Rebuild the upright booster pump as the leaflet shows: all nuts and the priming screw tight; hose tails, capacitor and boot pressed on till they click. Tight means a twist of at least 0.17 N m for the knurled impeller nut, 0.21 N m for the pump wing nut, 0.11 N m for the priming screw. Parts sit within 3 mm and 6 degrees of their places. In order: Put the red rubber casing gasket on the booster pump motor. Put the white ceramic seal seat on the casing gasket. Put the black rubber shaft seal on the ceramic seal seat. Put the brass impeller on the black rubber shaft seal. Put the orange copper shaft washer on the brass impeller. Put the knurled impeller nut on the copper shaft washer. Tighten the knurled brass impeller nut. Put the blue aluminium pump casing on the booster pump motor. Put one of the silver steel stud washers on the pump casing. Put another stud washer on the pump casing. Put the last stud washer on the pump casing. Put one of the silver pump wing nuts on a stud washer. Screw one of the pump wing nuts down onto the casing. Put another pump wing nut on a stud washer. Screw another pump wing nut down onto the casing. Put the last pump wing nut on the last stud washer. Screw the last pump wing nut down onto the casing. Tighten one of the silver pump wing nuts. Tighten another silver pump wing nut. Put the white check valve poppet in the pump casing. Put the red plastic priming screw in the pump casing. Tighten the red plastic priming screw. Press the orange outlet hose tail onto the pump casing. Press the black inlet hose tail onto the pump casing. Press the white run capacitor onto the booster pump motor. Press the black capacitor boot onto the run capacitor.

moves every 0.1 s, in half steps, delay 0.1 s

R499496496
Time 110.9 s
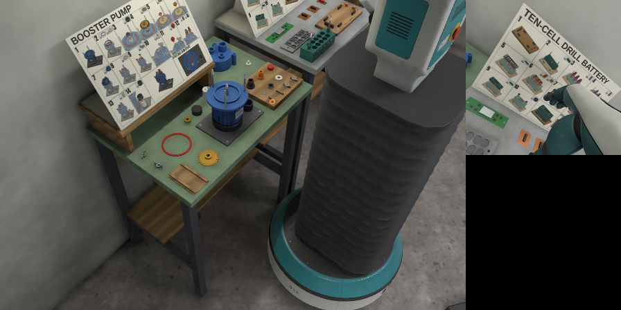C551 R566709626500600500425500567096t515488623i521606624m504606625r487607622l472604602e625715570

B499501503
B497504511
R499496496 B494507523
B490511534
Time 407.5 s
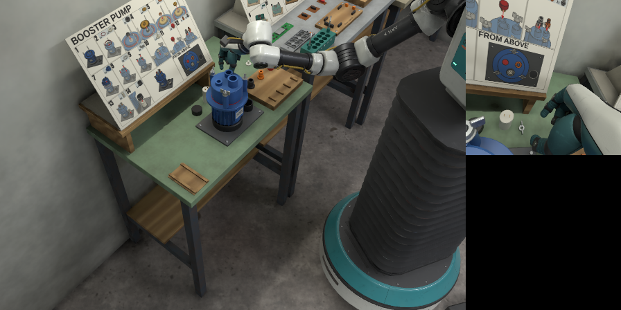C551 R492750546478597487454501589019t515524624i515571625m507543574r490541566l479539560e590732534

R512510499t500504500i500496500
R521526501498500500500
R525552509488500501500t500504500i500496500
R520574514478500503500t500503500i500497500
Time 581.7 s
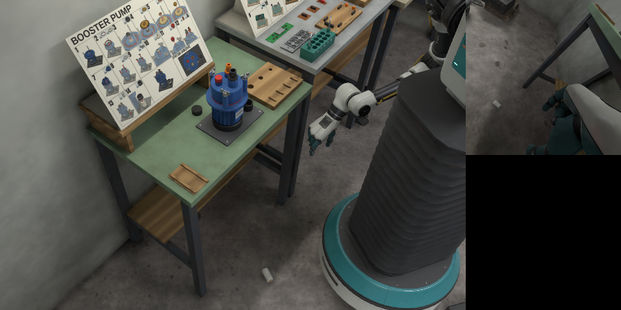C551 R578817516500600500417500444040t515509624i515585625m507544574r490540566l479539560e670745545

B536522489
B543526486
B548529484
B552532483
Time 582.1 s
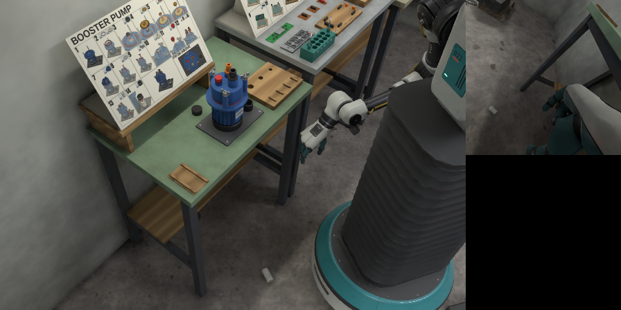C551 R567818506500600500415500447040t515509624i515585625m507544574r490540566l479539560e661745532

B554533483
B557534482
B557534482
B555533482
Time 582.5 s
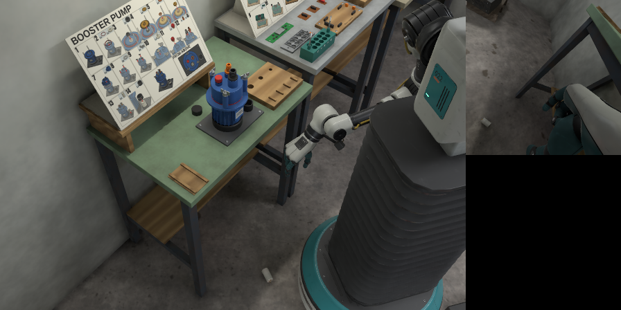C551 R552817491500600500413500451040t515509624i515585625m507544574r490540566l479539560e647745513

B551531483
B548529485
B542525487
B536521489
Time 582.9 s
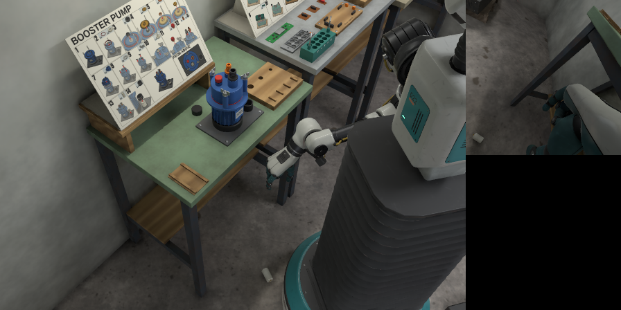C551 R536818476500600500411500455040t515509624i515585625m507544574r490540566l479539560e633745495

B528517491
B520512493
B511507496
hold
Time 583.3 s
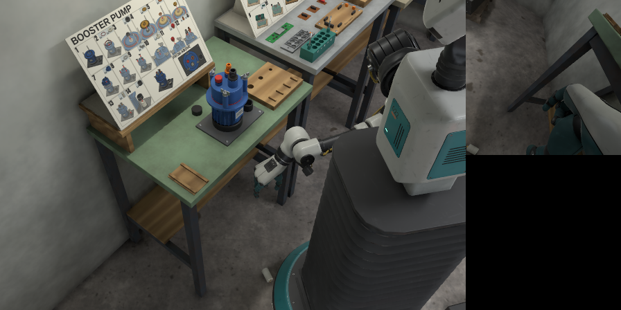C551 R527818469500600500409500458040t515509624i515585625m507544574r490540566l479539560e624745485

hold
hold
hold
hold
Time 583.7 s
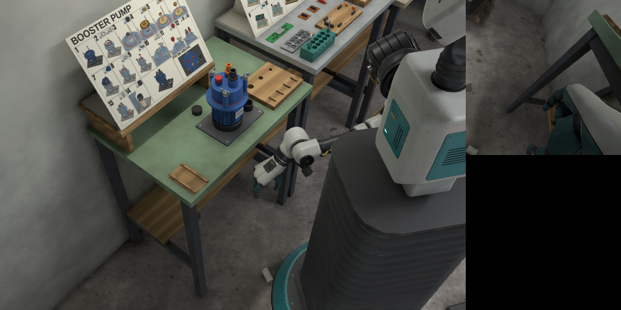C551 R527818469500600500409500458040t515509624i515585625m507544574r490540566l479539560e623745484

hold
hold
hold
hold
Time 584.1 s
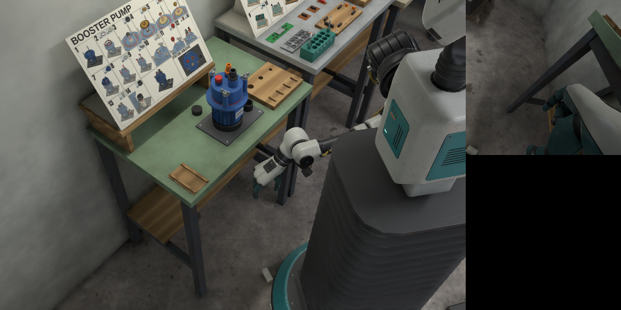C551 R526818468500600500409500458040t515509624i515585625m507544574r490540566l479539560e623745483

R499502498
R499508498e499510503
R501518497e499518503
R502528499e500528504
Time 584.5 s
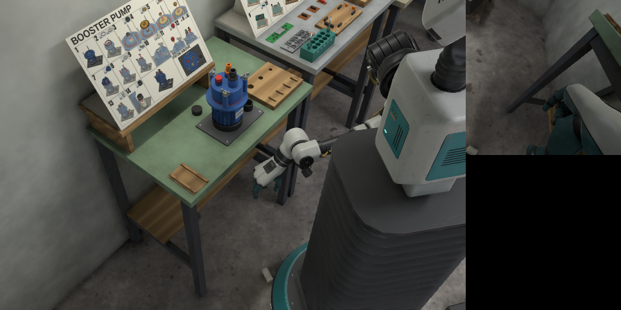C551 R526818469500600500409500458040t515509624i515585625m507544574r490540566l479539560e623745483

R500534500e500534504
R500542500e498540505
R499548498e496544502
R501552497e496544500
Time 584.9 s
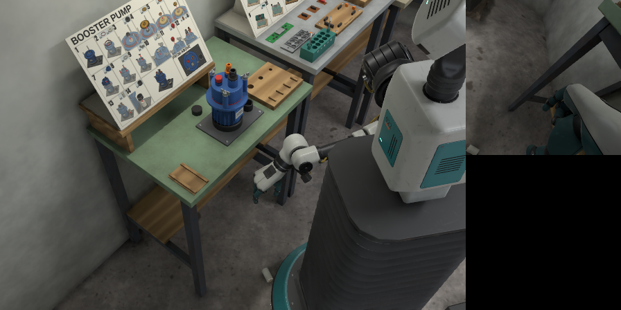C551 R527827469500600500409500458040t515509624i515585625m507544574r490540566l479539560e623751484

R501552497e496544500
R501546497e497544503
R500546500499500498500e495546504
R500546500e495544504
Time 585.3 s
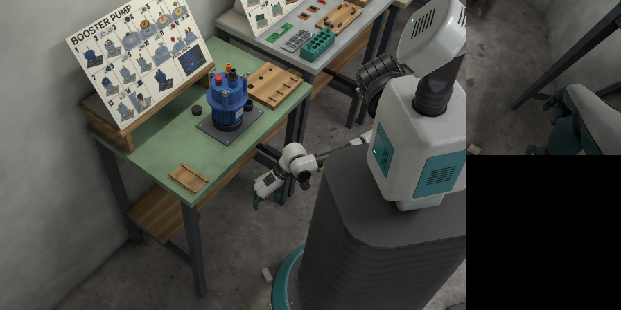C551 R527837468500600500409500458040t515509624i515585625m507544574r490540566l479539560e623760483

R500544500e497542503
R499540498e499542503
R499542498e499542503
R500542500e499542503
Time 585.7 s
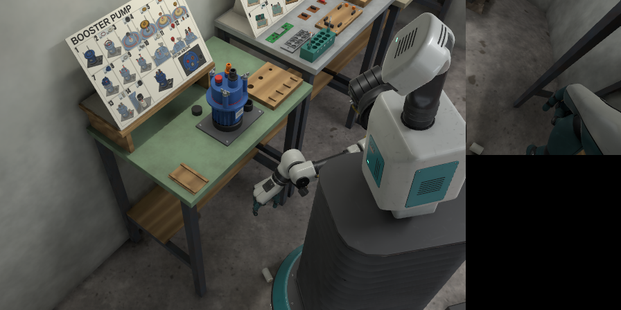C551 R527846469501600500409501458040t515509624i515585625m507544574r490540566l479539560e622768484

R502542499502500499500e499542503
R502546499e499544503
R502546499e497544503
R500544500e498542505
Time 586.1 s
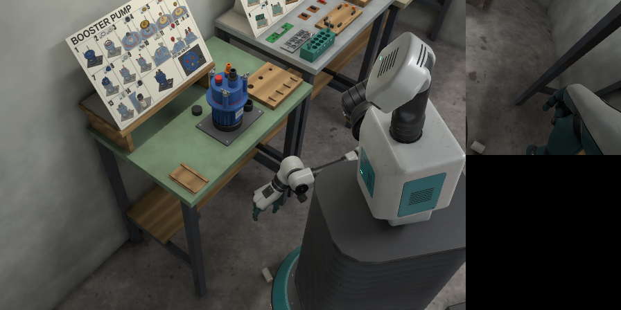C551 R528855469501600501409502458040t515509624i515585625m507544574r490540566l479539560e622776484

R500544500e498540505
R502546499e498542505
R502546499e499542507
R499546498e497544508
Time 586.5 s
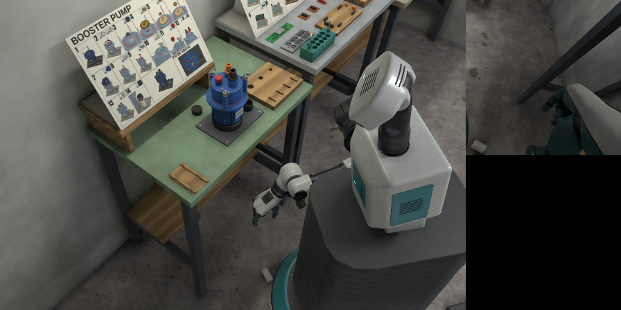C551 R528864469501600501409502458040t515509624i515585625m507544574r490540566l479539560e622784485

R499548498e496544506
R502546499e497542508
R502544499e497542508
R502544499e497542508
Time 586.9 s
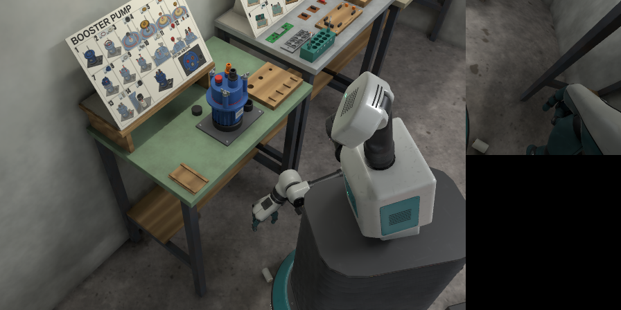C551 R528873469501600501409502458040t515509624i515585625m507544574r490540566l479539560e621792485

R499546498e497544508
R499546498e495544509
R499546498e495544509
R500546500e495542509
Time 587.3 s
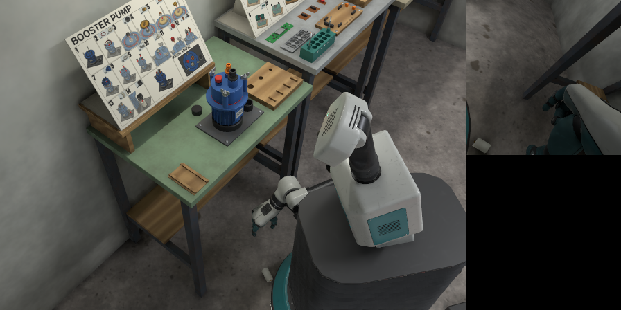C551 R528881469501600501409502458040t515509624i515585625m507544574r490540566l479539560e621801486

R500542500e496540510
R500542500e496540510
R499544498e495540509
R499542498e495540509
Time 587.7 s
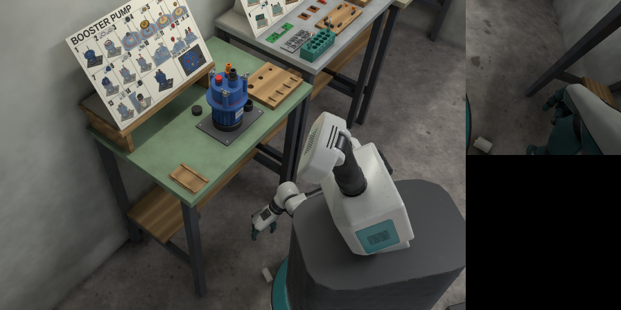C551 R527891469502600501409502458040t515509624i515585625m507544574r490540566l479539560e620809488

R499536498e496536512
R499528498499500503500e499532518
R497520499e497524514
R497512499e498514510
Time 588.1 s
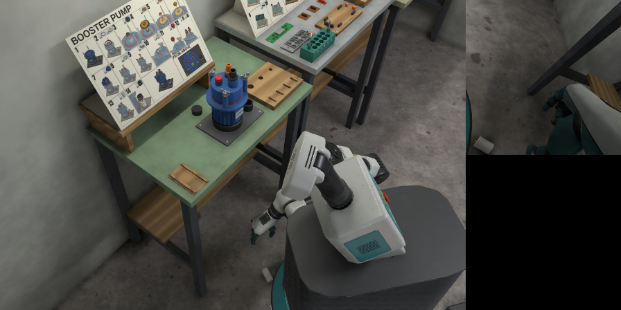C551 R527898468501600500409501458040t515509624i515585625m507544574r490540566l479539560e619816490

R496500500501500502500
hold
hold
hold
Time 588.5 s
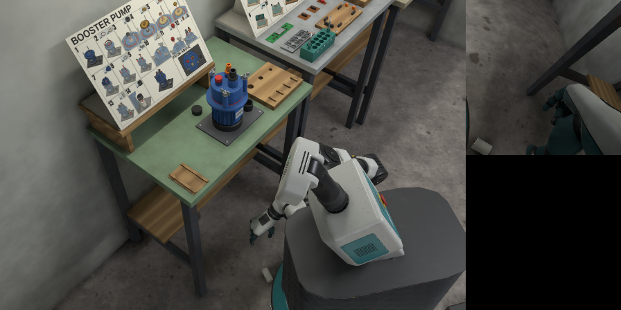C551 R526899468500600500409500458040t515509624i515585625m507544574r490540566l479539560e619818491

hold
hold
B501502497
B503509488
B507519475
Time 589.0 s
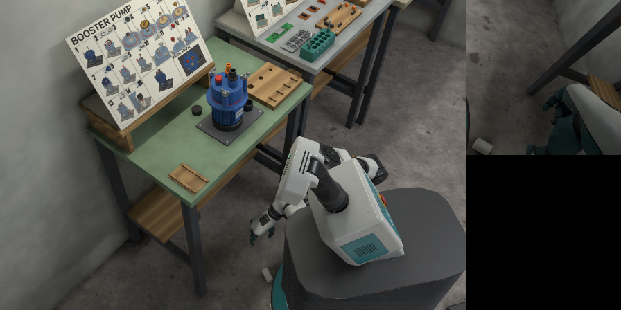C551 R526899468500600500409500458040t515509624i515585625m507544574r490540566l479539560e619818490

B511530461
B514539449
B517547438
B520552430
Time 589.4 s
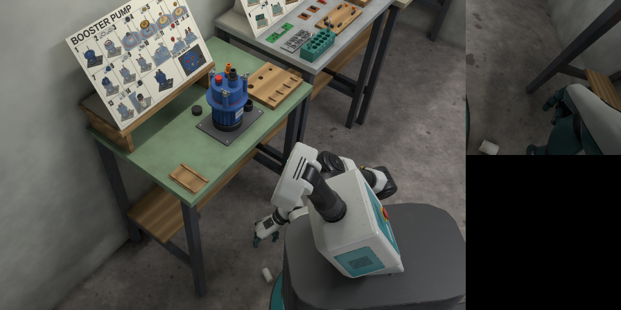C551 R530899464500600500405500470040t515509624i515585625m507544574r490540566l479539560e624818477

B523556425
B524559422
B524559421
B523558422
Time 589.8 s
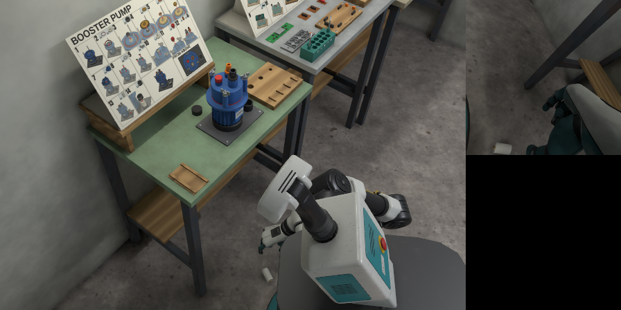C551 R535899456500600500401500488040t515509624i515585625m507544574r490540566l479539560e630818449

B521554428
B519548435
B516542444
B512533456
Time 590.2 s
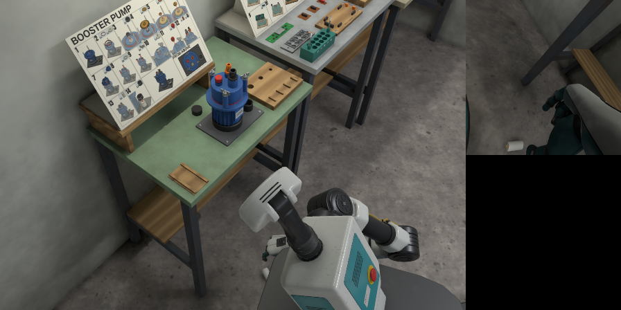C551 R539899446500600500401500511040t515509624i515585625m507544574r490540566l479539560e630818420

B509524469
B505513483
hold
hold
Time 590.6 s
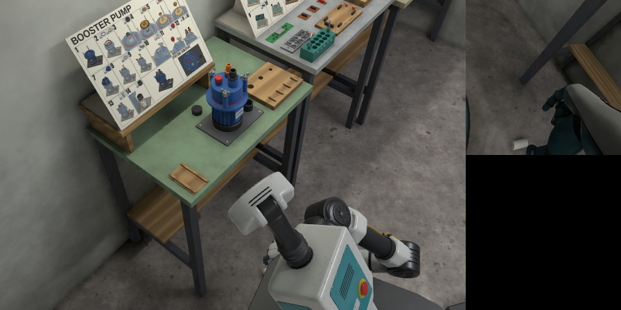C551 R539899442500600500402500519040t515509624i515585625m507544574r490540566l479539560e628818406

hold
hold
hold
hold
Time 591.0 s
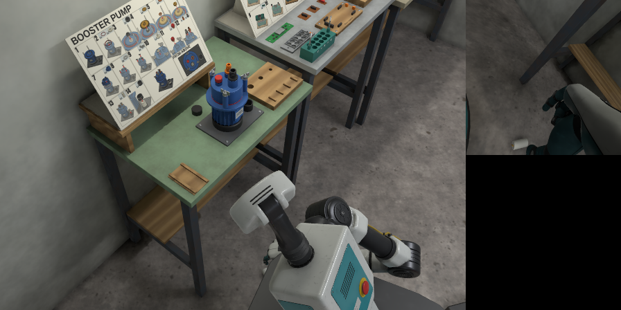C551 R540900442500600500402500519040t515509624i515585625m507544574r490540566l479539560e628818406

hold
Ri500501500
Rt500495501i502506501m499501511
Rt500488501i505514501m498514535
Rt500482499i506515499m499537546
Rt500485498i506513498m501557536
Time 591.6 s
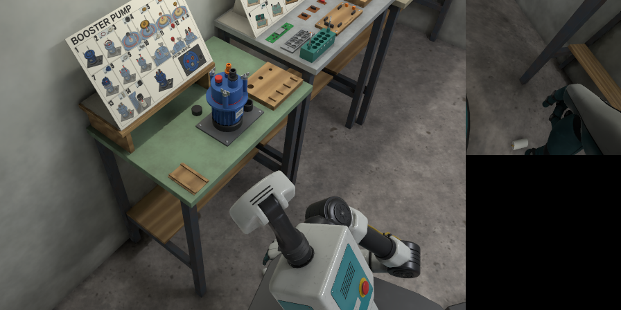C551 R540900442500600500402500519058t515500625i519596627m505549600r490540566l479539560e628818406

Rt500491498i504507498m502542516
Rm501526501
Rm500511499
hold
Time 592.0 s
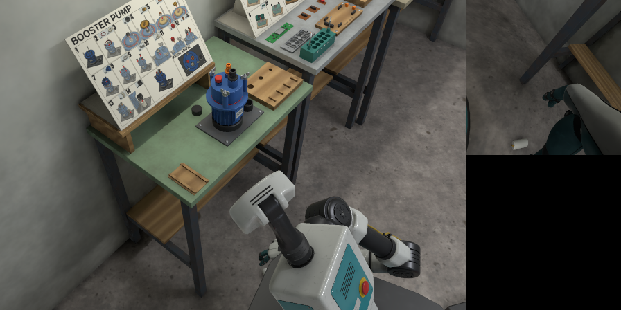C551 R540900442500600500402500519096t515488623i524605624m506602625r490540566l479539560e628818406

hold
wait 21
R500514507503496499500t500515502i500491501m500491500
R498532515504492498500t500517502i500488501m500488500
R499556525508484495500t500515501i500487500m500488500
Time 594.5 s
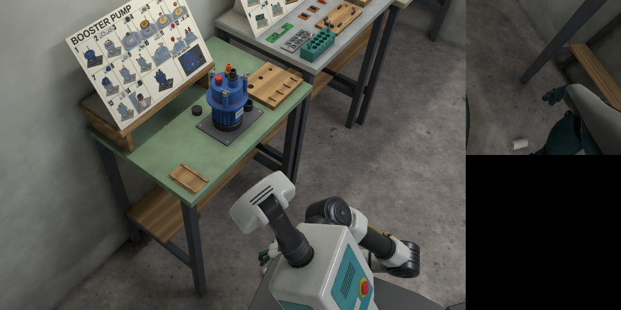C551 R540901443501600501402500517089t515496624i524600626m506601625r490540566l479539560e628818406

R497570531509478494500t500510500i500489500m500488500
R500582535511472493500t500511500i500488500m500488500
R497586538514468492500t500506500i500488500m500488500
R497588538514466492500t500504500i500495500m500494500
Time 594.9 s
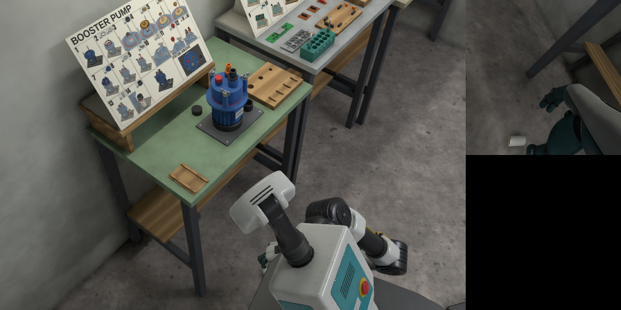C551 R539916449504600507400504502058t515512625i524584625m506585625r490540566l479539560e622825411

R497588536515466491500t500503500i500495500m500495500
R497590531515466491500m500496500
R498592527515466491500t500503500i500498500
R498594522512468491500t500507499i500496500m500496499r500500499l500500499
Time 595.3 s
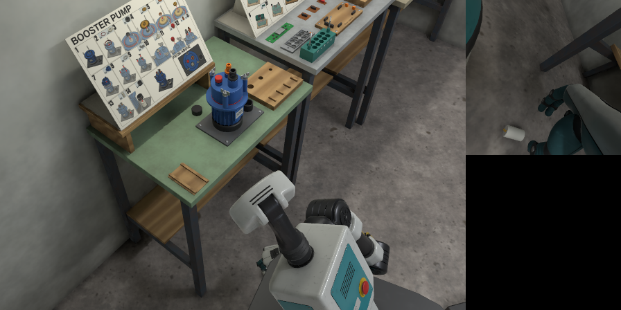C551 R538933456506598518402510481048t515515625i523577625m506578625r490540566l479539560e611834416

R500594519512470491500t500500499i500499500m500499500r499500500l501500500
R500588512511474493500t500499500i500501500m500501500
R500580507509480496500i500502500
R500564504506488499500
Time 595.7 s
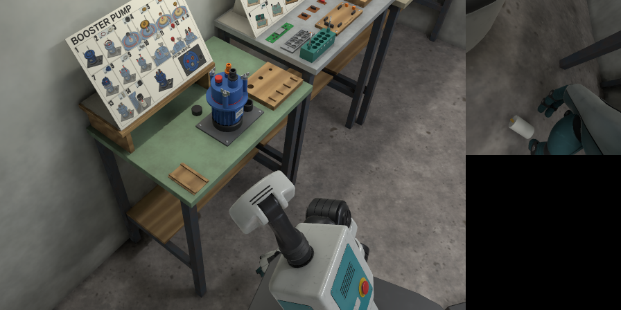C551 R538952460506596527408516464045t515517624i524577625m506577625r490540566l479539560e596841419

R499546502r501500500
R500522500501498498500
R501506498
hold
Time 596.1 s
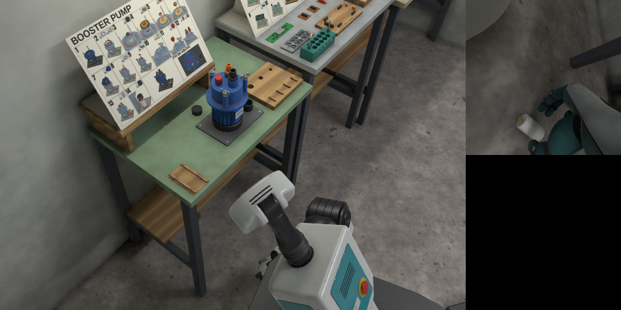C551 R538960460506596529410517461046t515516625i524577625m506578625r490540566l479539560e587845422

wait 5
R502496501
hold
hold
hold
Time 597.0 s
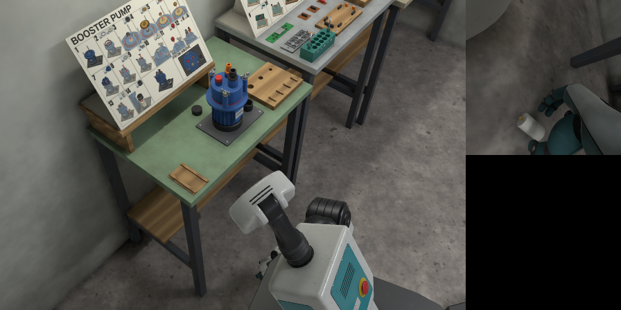C551 R538960460506596529410518461046t515516625i524577625m506578625r490540566l479539560e586845422

R498508499499500502500t500501500
R498522499t501508499i500496499m500497499r500500499l500500499
R497530501t500503500i500498500m500497500r499500500l500501500
R498532499499500502500t500509498i500495499m500495499r500500499l500500499
R498530499t500498500i500500501m500500501r500500501l500500501
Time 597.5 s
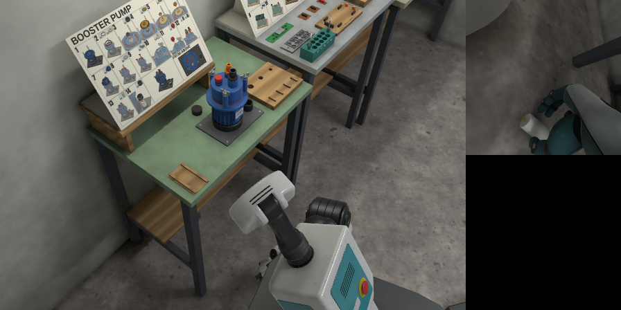C551 R538964460505596528410517461039t515521624i523575625m506575625r490540566l479539559e582845425

R500524500
R500516500
R500510500
hold
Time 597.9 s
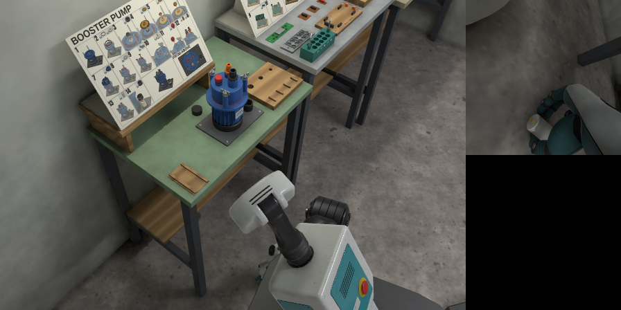C551 R537970460505596528410516460040t515520624i524575626m506575626r490540567l479539560e573846429

hold
hold
Rt500504500i500494499m500494499
Ri500494500
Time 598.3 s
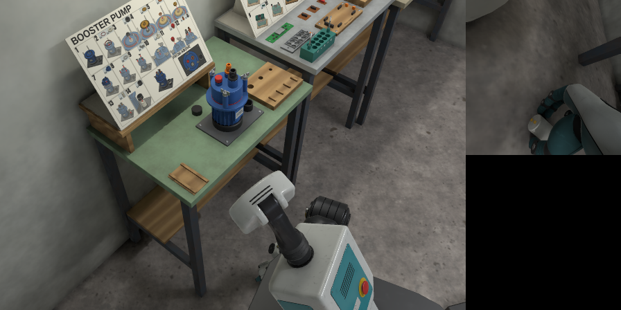C551 R537970460504596528410515460040t515519624i523574626m506575626r490540567l479539560e571846431

Rt500504500m500495500
Rt500504500i500495500m500496500
Ri500494500m500496500
Rt499503500i500494500m500495500
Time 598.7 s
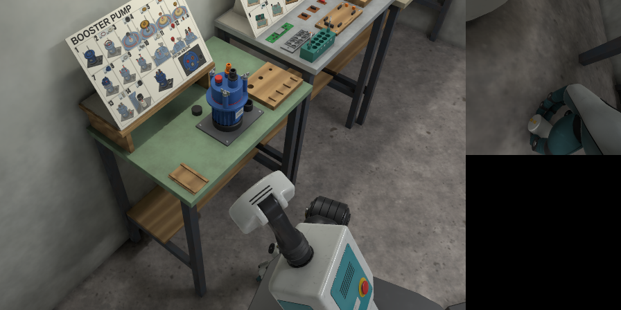C551 R537971460505596528410516460028t515524624i524567626m506568625r490540567l479539560e571846431

Rt500499500i500500499m500495500
Rt500501500i500497499m501500500
Rt501508499i499495499m500499499r500500498l500500499
Rt501515497i499492499m500496498r500500497l500500497
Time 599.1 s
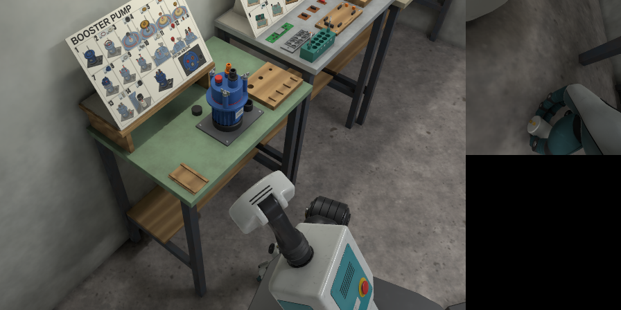C551 R537971460505596528410516460028t515522625i524565625m506565625r490540567l479539560e571846431

Rt502518495i499491497m499493497l501500497
Rr500500497l501501497
R499494497t502518495i498489497m500492497r500500497l501501497
R499488497i498489497r500500497
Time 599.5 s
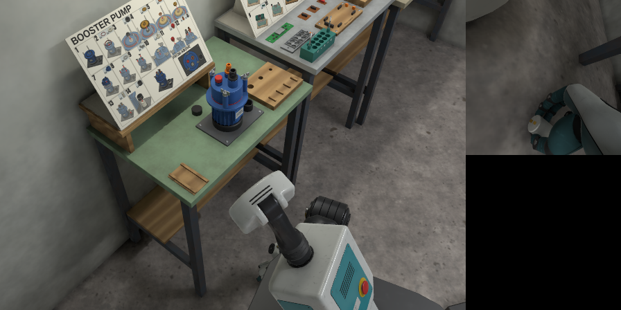C551 R537971460505596528410516460024t515525624i524564625m506565625r490540563l479539557e571846431

R501482498r500500497l500500498
R500474500r500500497l500500498
R500468500
R498464499r500501497l500501498
